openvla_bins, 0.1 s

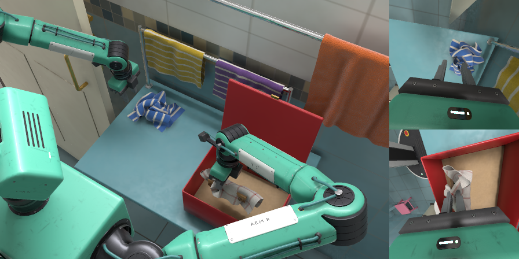R 78 163 1304, -11 65 75, 51 -61 61, 9. L -227 -123 1518, 6 51 86, 53 -75 40, 36. Base. Camera 1328, -1 -57 -82

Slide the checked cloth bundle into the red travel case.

130 126 123 128 131 126 11 128 128 128 128 128 128 84 128 128 128
